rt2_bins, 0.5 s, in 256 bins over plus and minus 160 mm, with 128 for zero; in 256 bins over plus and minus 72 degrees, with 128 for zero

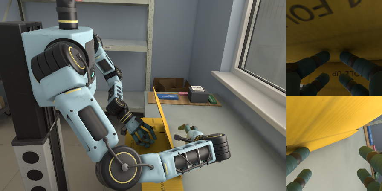R 466 -91 869, -14 86 -50, 28 51 81, 68, tips 19 -42 130, 19 42 132, -19 43 131, -19 -43 131. L 351 -7 810, 69 -40 -60, 50 86 0, 12, tips 18 15 132, 19 -13 131, -19 -15 131, -19 15 131. Base. Camera 208 -713 1331, 13 91 -38, 99 -13 3

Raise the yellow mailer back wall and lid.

0 108 157 104 51 116 140 95 128 127 128 128 128 128 128 128 128 128 128 128 128 128 128 128 128 128 218 128 128 128 128 127 128 128 128 128 128 128 128 128 128 128
